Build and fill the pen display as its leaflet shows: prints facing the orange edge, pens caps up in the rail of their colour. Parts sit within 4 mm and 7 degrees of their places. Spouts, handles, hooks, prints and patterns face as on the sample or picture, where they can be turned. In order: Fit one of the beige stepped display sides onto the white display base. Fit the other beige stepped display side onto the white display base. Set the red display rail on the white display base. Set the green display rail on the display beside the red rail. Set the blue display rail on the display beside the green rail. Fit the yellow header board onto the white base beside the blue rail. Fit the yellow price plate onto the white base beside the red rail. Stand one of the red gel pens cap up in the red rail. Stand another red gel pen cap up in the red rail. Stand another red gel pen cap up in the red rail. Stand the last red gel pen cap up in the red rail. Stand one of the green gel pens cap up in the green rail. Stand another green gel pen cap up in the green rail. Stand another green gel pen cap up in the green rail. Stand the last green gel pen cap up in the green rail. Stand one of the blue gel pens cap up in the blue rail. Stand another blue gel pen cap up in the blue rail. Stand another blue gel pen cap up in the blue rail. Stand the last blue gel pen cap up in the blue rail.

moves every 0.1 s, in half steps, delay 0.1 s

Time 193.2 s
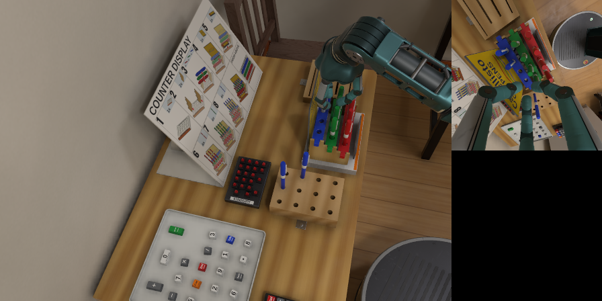C555 R541688405497600501524502403019t500482652i515509652m484509652e601644353

R452506402
R436506417498500496500
R431508430
R443514452498500498500
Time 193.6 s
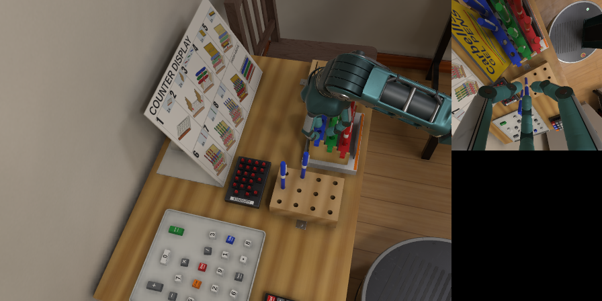C555 R531689386499600501523501403019t500482652i516509652m484509652e598644348

R463522470
R483534488
R496544498
R500544500
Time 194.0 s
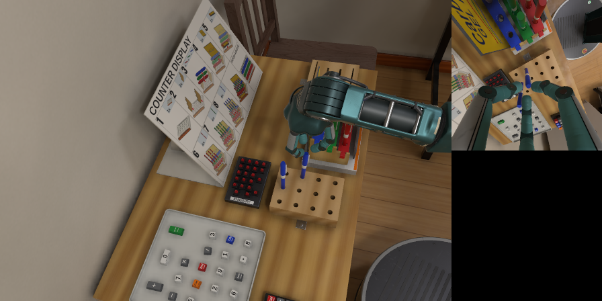C555 R524696381500600500523500403019t500482652i516509652m484509652e592642347

R500536500
R500520500
hold
hold
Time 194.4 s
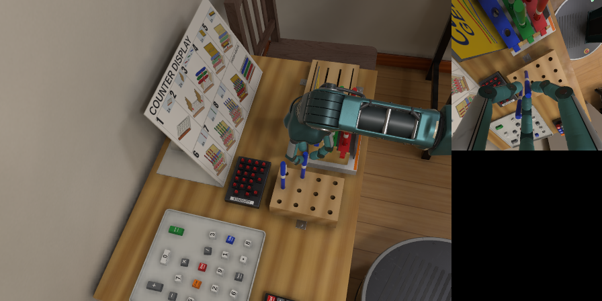C555 R524701381500600500523500403019t500482652i516509652m484509652e592642347

hold
R502502496t500501500i499499500m501500500
R503502492t500505500i496498500m504498500
hold
Rt500505500i496497500m504498500
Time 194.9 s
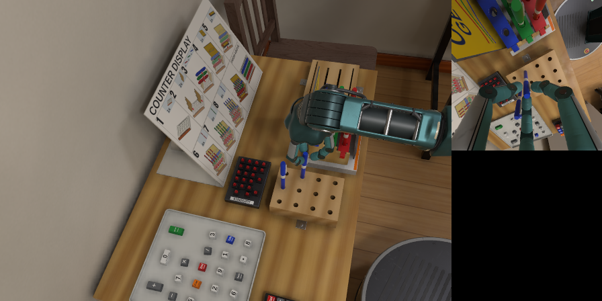C555 R524701380500600500523500403017t500484652i514508653m485509652e592642347

R502500500t500501499i499499499m501499499
R502498500t500511494i485491491m515491491
R502486500t500522486i473484479m528484479
R500468500t500527482i467481471m533481471
